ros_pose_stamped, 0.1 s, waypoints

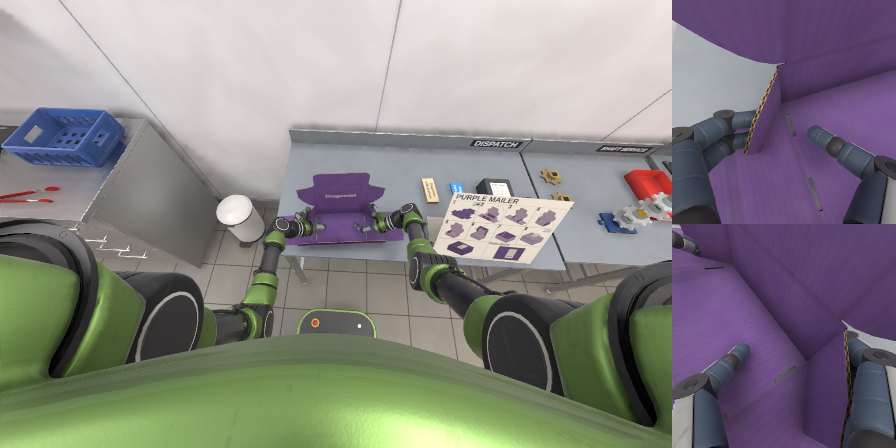R 595 -80 32, 54 67 -51, 84 -43 32, 76, tips 0 -47 145, 12 46 146, -12 46 147. L 561 140 39, 70 -13 -70, -26 -96 -8, 47, tips 0 32 130, 12 -30 130, -12 -33 131. Base. Camera 94 4 944, 44 3 -90, 7 -100 0
right_pose: {position: {x: 0.5951, y: -0.0802, z: 0.0318}, orientation: {x: -0.696, y: -0.519, z: -0.480, w: 0.126}}
right_gripper: {position: 0.0757}
right_thumb: {thumb_x: 0.0000, thumb_y: -0.0468, thumb_z: 0.1454}
right_index: {index_x: 0.0115, index_y: 0.0462, index_z: 0.1465}
right_middle: {middle_x: -0.0115, middle_y: 0.0458, middle_z: 0.1471}
left_pose: {position: {x: 0.5611, y: 0.1397, z: 0.0394}, orientation: {x: 0.912, y: -0.139, z: 0.385, w: 0.013}}
left_gripper: {position: 0.0466}
left_thumb: {thumb_x: 0.0000, thumb_y: 0.0320, thumb_z: 0.1297}
left_index: {index_x: 0.0115, index_y: -0.0305, index_z: 0.1303}
left_middle: {middle_x: -0.0115, middle_y: -0.0329, middle_z: 0.1312}
base: {forward: 0.0000, left: 0.0000, turn_left: 0.000}

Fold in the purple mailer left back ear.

right_pose: {position: {x: 0.5929, y: -0.0802, z: 0.0244}, orientation: {x: -0.698, y: -0.519, z: -0.478, w: 0.119}}
right_gripper: {position: 0.0611}
right_thumb: {thumb_x: 0.0000, thumb_y: -0.0468, thumb_z: 0.1458}
right_index: {index_x: 0.0115, index_y: 0.0372, index_z: 0.1464}
right_middle: {middle_x: -0.0115, middle_y: 0.0437, middle_z: 0.1465}
left_pose: {position: {x: 0.5585, y: 0.1315, z: 0.0421}, orientation: {x: 0.920, y: -0.078, z: 0.383, w: 0.041}}
left_gripper: {position: 0.0443}
left_thumb: {thumb_x: 0.0000, thumb_y: 0.0325, thumb_z: 0.1299}
left_index: {index_x: 0.0115, index_y: -0.0302, index_z: 0.1302}
left_middle: {middle_x: -0.0115, middle_y: -0.0293, middle_z: 0.1301}
base: {forward: -0.0001, left: -0.0001, turn_left: 0.000}
